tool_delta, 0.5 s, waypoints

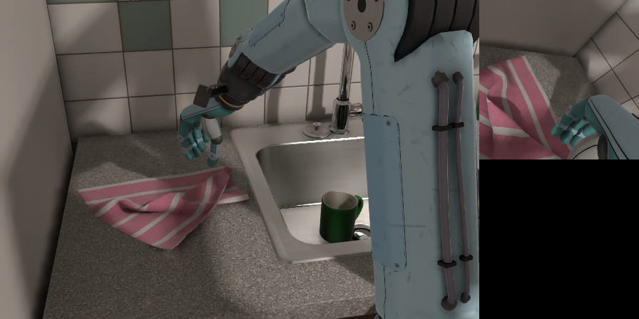R -69 460 837, 0 100 0, -79 0 62, 30, tips 15 24 124, 21 70 125, 4 69 125, -13 70 122, -27 72 109. Camera 724, 0 49 87, 100 0 0

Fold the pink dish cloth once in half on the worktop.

R636441516501501475500t500499500i500500500m500500500r500500500l500500500
